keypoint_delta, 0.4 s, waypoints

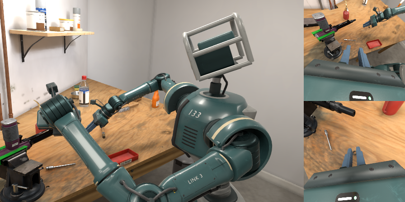R -294 528 1158, -66 72 -21, -32 -2 95, 13. L -262 317 724, -24 54 81, 96 1 28, 24. Base. Camera 636, 2 28 96, 100 -8 0

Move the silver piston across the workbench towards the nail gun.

R500500501498499505503500493 L500500501501500501501500501 B512510548
